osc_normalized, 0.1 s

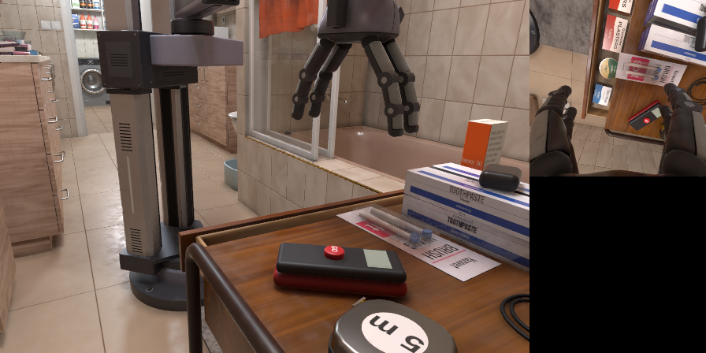R 631 -702 777, -1 0 -100, 86 -50 -1, 126, tips 18 -74 147, 18 74 147, -18 74 147, -18 -74 147. Camera 665 -1193 844, -27 91 -30, 96 29 1

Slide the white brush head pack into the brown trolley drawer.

[0.108, -0.028, -0.001, 0.001, 0.002, -0.085, -1.00, 0.000, 0.000, 0.000, 0.000, 0.000, 0.000, 0.000, 0.000, 0.000, 0.000, 0.000, 0.000]
